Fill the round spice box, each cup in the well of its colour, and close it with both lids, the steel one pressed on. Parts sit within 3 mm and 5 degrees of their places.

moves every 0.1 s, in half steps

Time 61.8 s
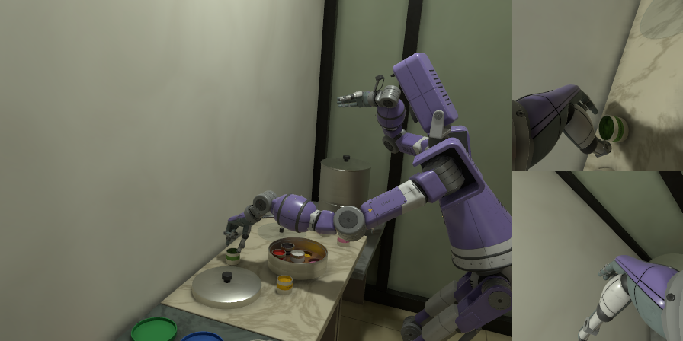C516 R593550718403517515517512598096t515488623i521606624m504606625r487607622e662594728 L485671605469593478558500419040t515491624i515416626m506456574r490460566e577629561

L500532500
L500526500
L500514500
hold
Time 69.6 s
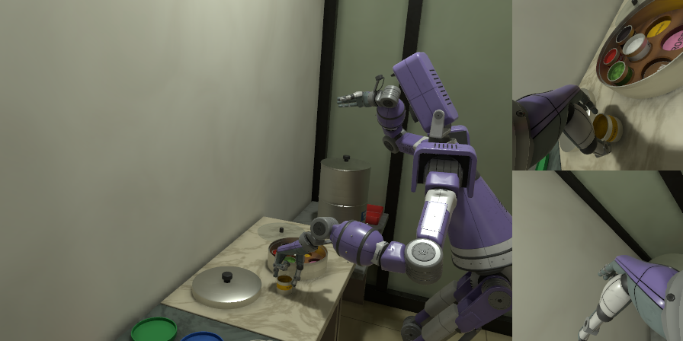C516 R593550718403517515517512598096t515488623i521606624m504606625r487607622e662594728 L529675558477595477571500430040t515491624i515415626m506456574r490460566e614631506

L500514500
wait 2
L500500500t500497500i500501500
Lt500495500i500503500
Lt500495500
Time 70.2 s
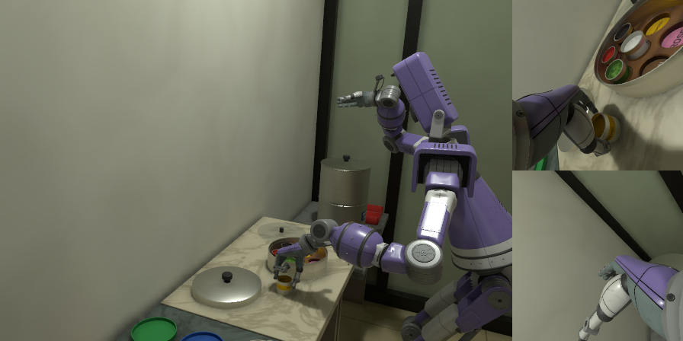C516 R593550718403517515517512598096t515488623i521606624m504606625r487607622e662594728 L529677558477595477571500430036t515488624i515417626m506456574r490460566e615632506

Lt500496500i500503500
Lt500497500i500504500
Lt500497500i500504500
Lt500497500i500505500
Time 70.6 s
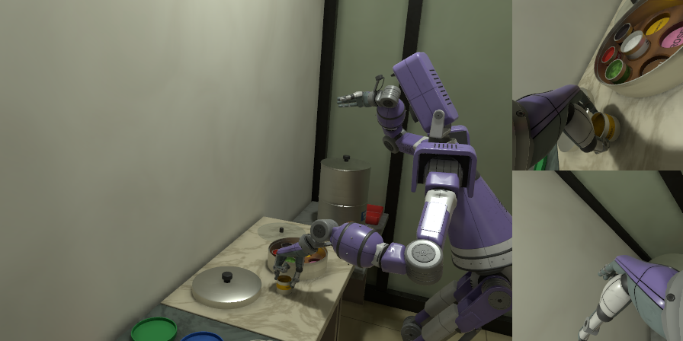C516 R593550718403517515517512598096t515488623i521606624m504606625r487607622e662594728 L529677558477595477571500430030t515484624i515422626m506456574r490460566e615632506

Lt500496500i500505500
Lt501500500i500502500
Lt501494499i501508499m500500499r500500499
Lt501487498i501514497m500500497r500500497
Lt501482497i502518496
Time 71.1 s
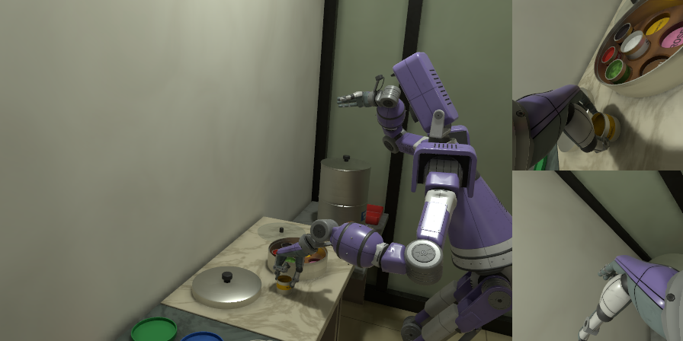C516 R593550718403517515517512598096t515488623i521606624m504606625r487607622e662594728 L529677558477595477571500430028t515484624i515424625m506456572r490460564e615632506

L500496500m500500497r500500497
L502478502500498500500t501481497i502517497m500500497r500500497
L501456504500496500500m500500497
L505436517500494500500m500500497r500500497
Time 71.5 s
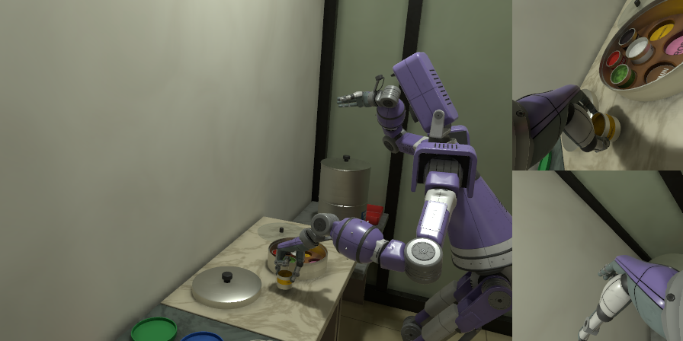C516 R593550718403517515517512598096t515488623i521606624m504606625r487607622e662594728 L529671559478595476573500431028t515483624i515424625m506456569r490460561e614630505

L513424532500492500500
L520422554500490500500m500500497r500499497
L527432573500490500500
L533448588500490500500
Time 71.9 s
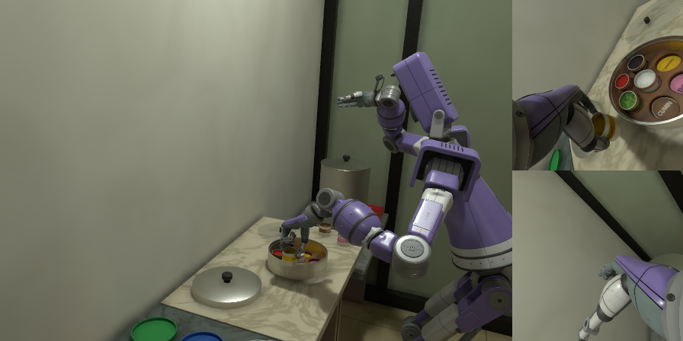C516 R593550718403517515517512598096t515488623i521606624m504606625r487607622e662594728 L534656571479594475577500436028t515483624i515424625m506456566r490459558e607630509

L536464593500490500500m500500497r500499498
L539478599500490500500
L539488599500490500500
L539498601500490500500
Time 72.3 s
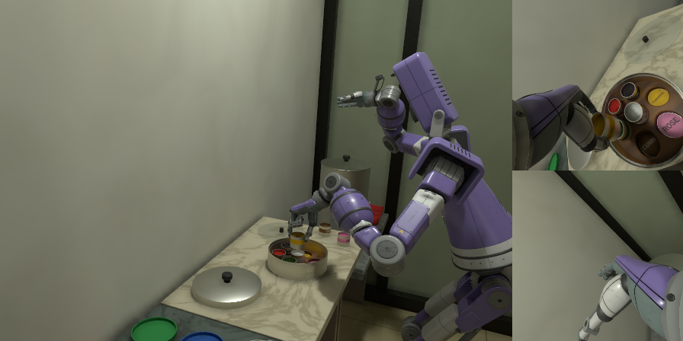C516 R593550718403517515517512598096t515488623i521606624m504606625r487607622e662594728 L542652591481594473582500443028t515483624i515424625m506456563r490458556e597638525

L539506601500490500500
L539514599500490500500
L535520588500490500500
L528528569500492498500
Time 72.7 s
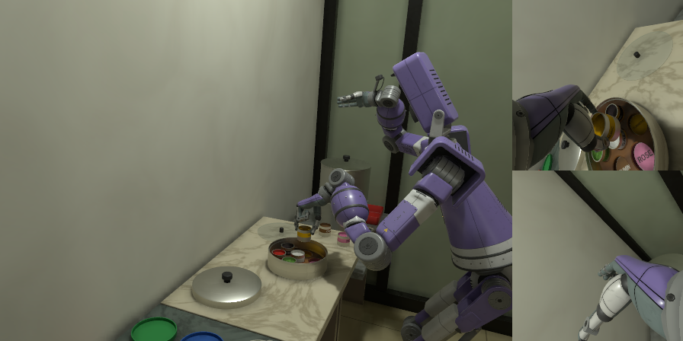C516 R593550718403517515517512598096t515488623i521606624m504606625r487607622e662594728 L550655611483594472586500449028t515483624i515424625m506456563r490458556e593644546

L521532550500494500500
L510522526
hold
hold
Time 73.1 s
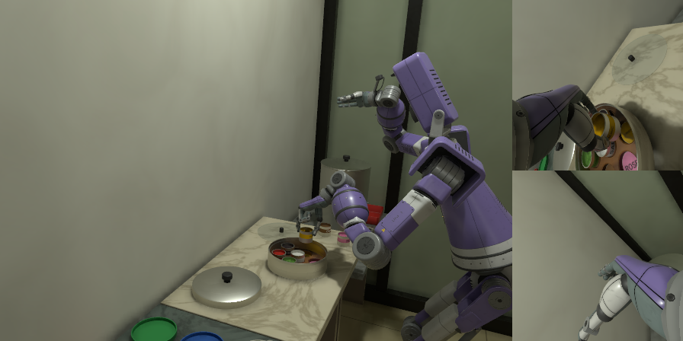C516 R593550718403517515517512598096t515488623i521606624m504606625r487607622e662594728 L552659616484594471587500451028t515483624i515424625m506456563r490458556e594647552

hold
L500518498
L500536498
L500550500
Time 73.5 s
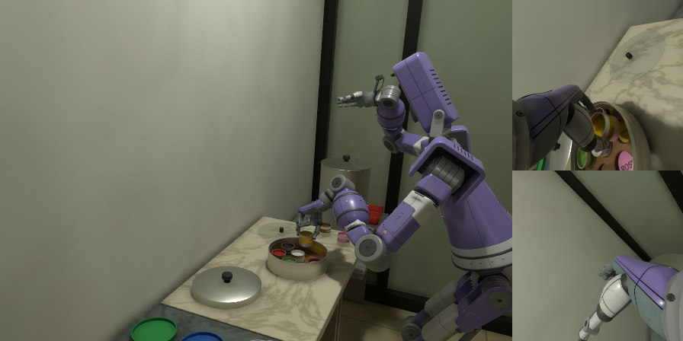C516 R593550718403517515517512598096t515488623i521606624m504606625r487607622e662594728 L552663615484594471587500451028t515483624i515424625m506456563r490458556e595648551

L500550500
L500546500
L500538500
L500532500
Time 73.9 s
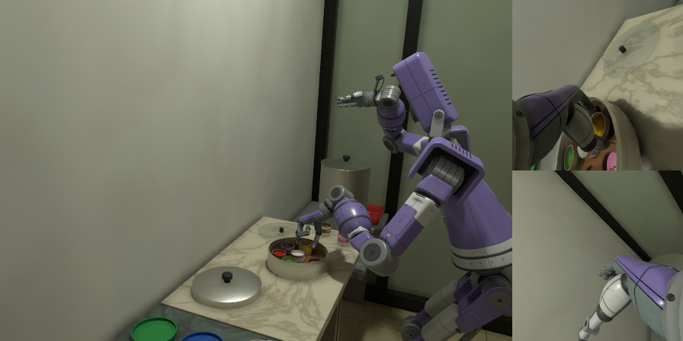C516 R593550718403517515517512598096t515488623i521606624m504606625r487607622e662594728 L552673616484594471587500451028t515483624i515424625m506456563r490458556e599650549

L500526498
L500514498
hold
L500502500
hold
Lt500486498i501514498m500499500r500499500
Lt500495500i500505500
Lt500501500i500499500m500501500r500501500
Lt500501500m500501500r500501500
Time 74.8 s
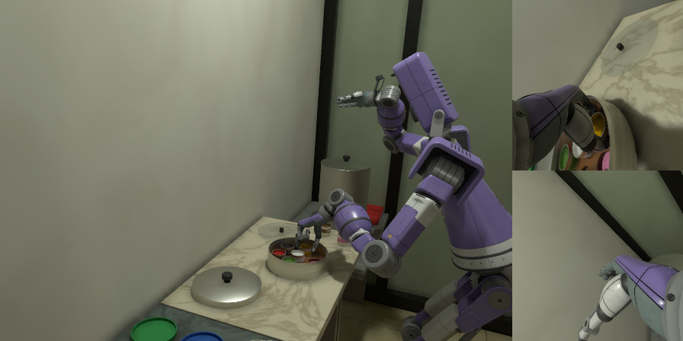C516 R593550718403517515517512598096t515488623i521606624m504606625r487607622e662594728 L552675615484594471587500451029t514483625i514424626m506455563r490457556e600651548

L500502500t501502500i501498500
Lt500502500i500498500
Lt500504500i500495500m500500502r500500502
Li500496500m500500506r500501505
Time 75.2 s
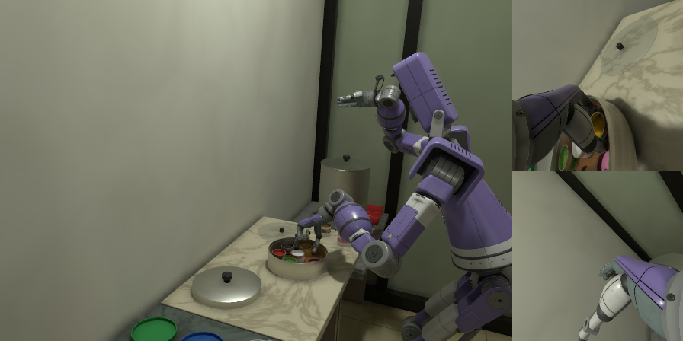C516 R593550718403517515517512598096t515488623i521606624m504606625r487607622e662594728 L552676615484594471587500451034t514487625i515419626m506456564r490458557e601651548

Li500498500m500500507r500501505
Lm500500506r500501506
L500494500t501500500m500500505r500501505
L500472500m500500504
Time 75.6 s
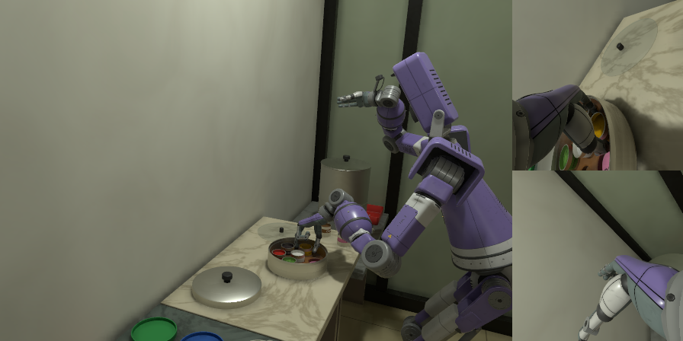C516 R593550718403517515517512598096t515488623i521606624m504606625r487607622e662594728 L552675615484594471587500450036t515489625i515418626m506457572r490460564e600651548

L501448504r500500502
L509438518500508498500r500500501
L518442537500518500500m500500501
L529462559500528500500
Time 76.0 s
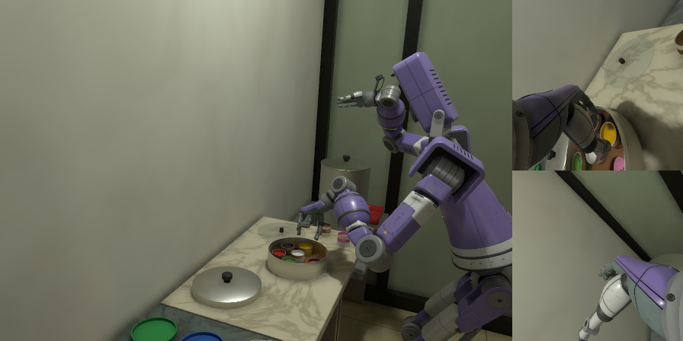C516 R593550718403517515517512598096t515488623i521606624m504606625r487607622e662594728 L554663621481594473582500443036t515489625i515418626m506457574r490460566e596649552

L539482577500536500500e483494542
L544496584500538500500e489496543
L545500586500538500500
L544502584500538500500
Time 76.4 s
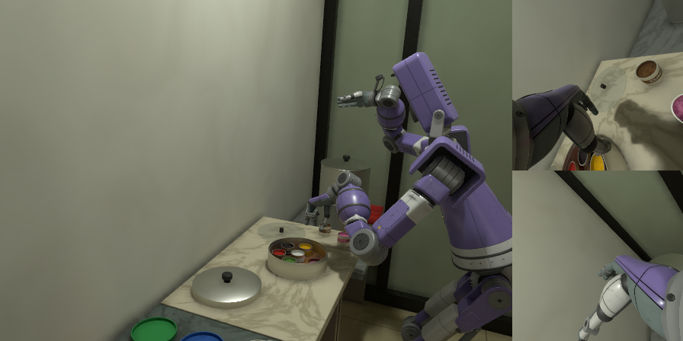C516 R593550718403517515517512598096t515488623i521606624m504606625r487607622e662594728 L563662639475594479564500423036t515489625i515418626m506457574r490460566e594648562

L544506584500538500500
L542506583500538500500
L544508584502538500500
L544510584502538500500
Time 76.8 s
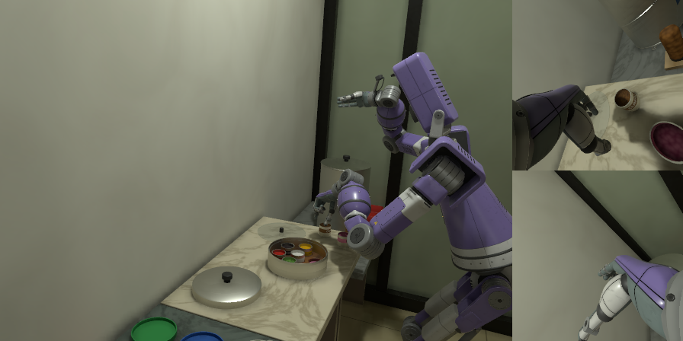C516 R593550718403517515517512598096t515488623i521606624m504606625r487607622e662594728 L572663657469594486540500408036t515489625i515418626m506457574r490460566e594648572

L540512579502536500500
L538514571500534500500
L530514555500528500500
L515510531502516498500
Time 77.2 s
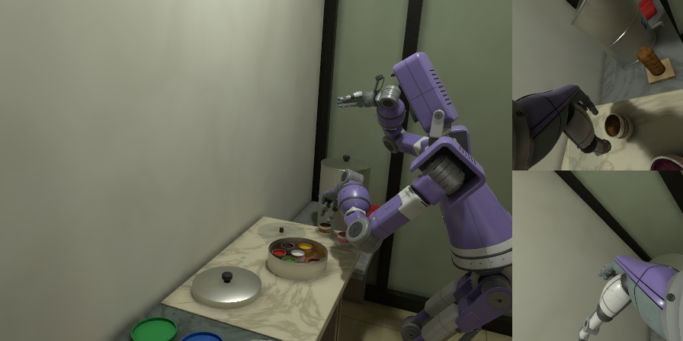C516 R593550718403517515517512598096t515488623i521606624m504606625r487607622e662594728 L579666670467594493519499402036t515489625i515418626m506457574r490460566e595647580

L506506511
hold
L500500498500500500500
L498502500t500503500i500497500
L498514500
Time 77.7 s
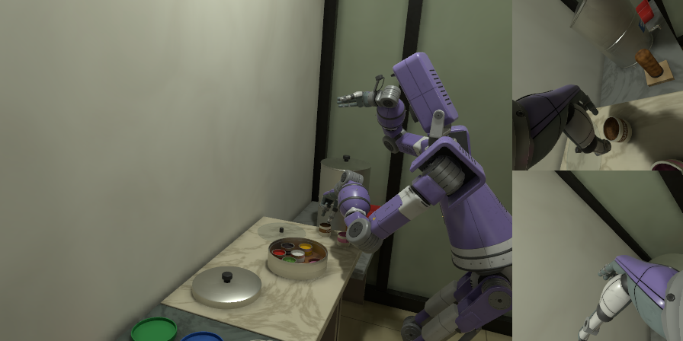C516 R593550718403517515517512598096t515488623i521606624m504606625r487607622e662594728 L579666671467594494518500402036t515489625i515418626m506457574r490460566e595647581

L500530500e502504490
L500538498
L500538498
L500532500
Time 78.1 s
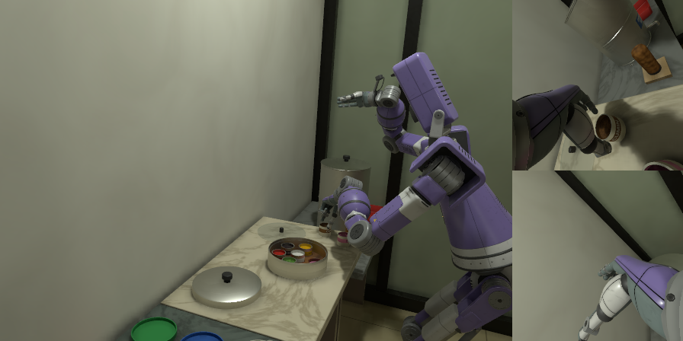C516 R593550718403517515517512598096t515488623i521606624m504606625r487607622e662594728 L579673671467594494518500402040t515491625i515415626m506457574r490460566e596649579

L500524502
L500514500
hold
L500500500
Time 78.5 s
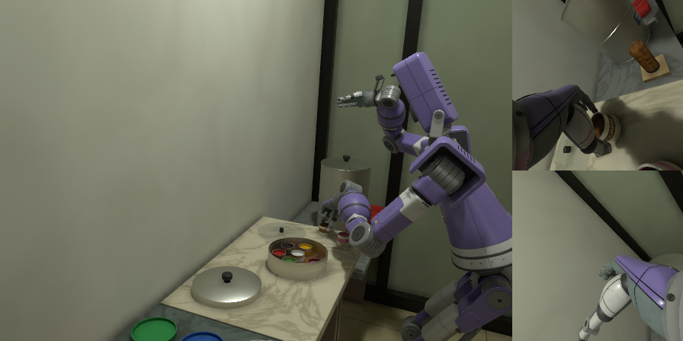C516 R593550718403517515517512598096t515488623i521606624m504606625r487607622e662594728 L579677671467594494518500402040t515491625i515415626m506457574r490460566e597650578

hold
Lt500497500i500502500
Lt500495500i500504500
hold
Lt500496500i500504500
Lt500497500i500505500
Lt500497500i500505500
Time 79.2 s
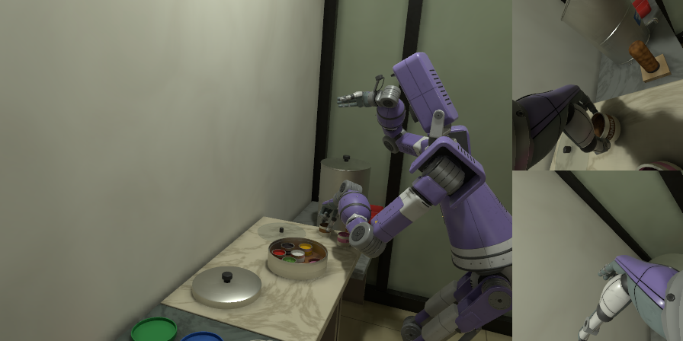C516 R593550718403517515517512598096t515488623i521606624m504606625r487607622e662594728 L579677671467594494518500402032t515486625i515421626m506457574r490460566e597650578

Lt500497500i500505500
Lt500501500i500501500
Lt501494499i501507499m500500499
Lt501487498i501513498m500500497r500500497
L500498498t501482497i502518496
L496484487500506500500m500500497r500500497
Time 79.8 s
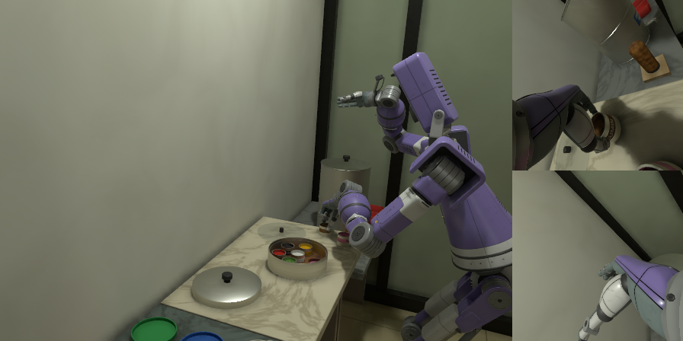C516 R593550718403517515517512598096t515488623i521606624m504606625r487607622e662594728 L579677671467594494518500402029t515484624i515424625m506457572r490460564e597650578

L492470474500512500500t501481497i502518496m500500497r500500497
L483460451500520500500m500500497r500500497
L477458430500528500500m500500497
L471458414500532500500m500500497r500499497
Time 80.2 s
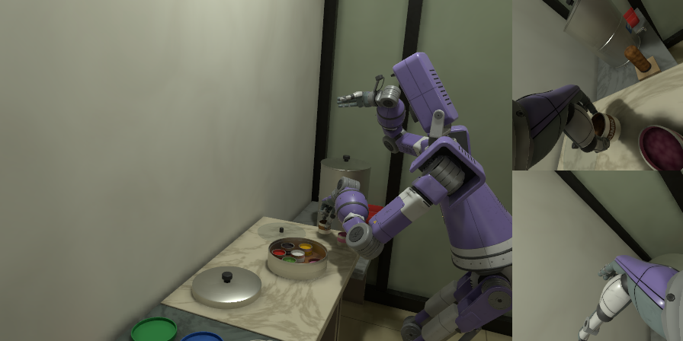C516 R593550718403517515517512598096t515488623i521606624m504606625r487607622e662594728 L576669662466594499505500400028t515484624i515425625m506456568r490460560e592646568

L470460408500534500500
L468462404500536500500m500500497r500499497
L467464402498536500500
L467466400498536500500
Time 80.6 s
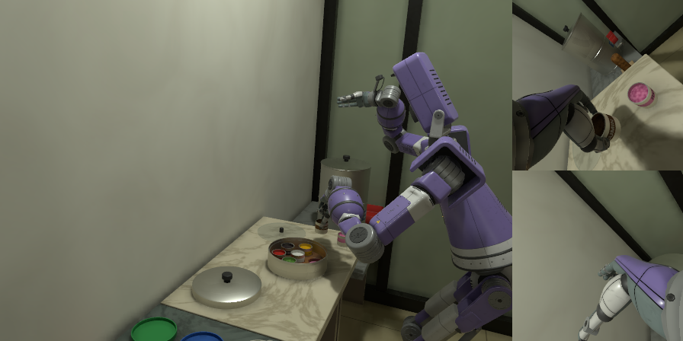C516 R593550718403517515517512598096t515488623i521606624m504606625r487607622e662594728 L570661642467594507479500402028t515484624i515425625m507456565r490459557e586638546

L467468402500536498500m500499498r500499499
L465470401500536498500
L465472399500536500500
L465476399500536500500
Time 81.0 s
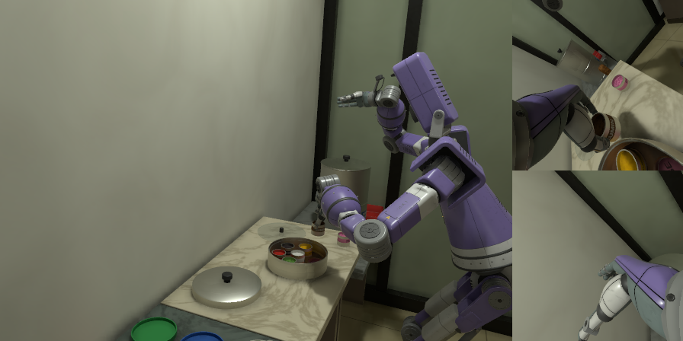C516 R593550718403517515517512598096t515488623i521606624m504606625r487607622e662594728 L563655622470594516455500411029t515484624i515425625m507455563r490458556e587627527

L465480397498536500500
L465486399498534498500
L463492397498536498500
L465502399500534500500
